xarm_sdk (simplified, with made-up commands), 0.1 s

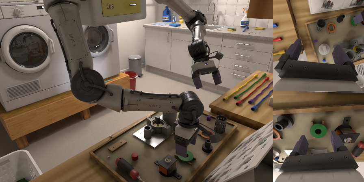R 473 -71 70, 0 0 -100, 14 -99 0, 69. L 388 230 192, 54 -25 -80, -42 -91 0, 94. Base. Camera 761 -579 570, -65 62 -43, 70 71 -4
right.set_servo_cartesian([472.6, -71.1, 70.2, -179.9, 0.2, 8.1])
right.set_gripper_position(621)
left.set_servo_cartesian([387.9, 230.4, 192.4, -179.9, -36.8, -24.9])
left.set_gripper_position(850)
base.move(0.0, 0.0, 0.0)

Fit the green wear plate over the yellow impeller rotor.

right.set_servo_cartesian([472.4, -71.3, 65.6, -179.9, 0.0, 7.9])
left.set_servo_cartesian([387.8, 230.5, 192.4, -179.9, -36.8, -24.9])
base.move(0.0, 0.1, 0.0)
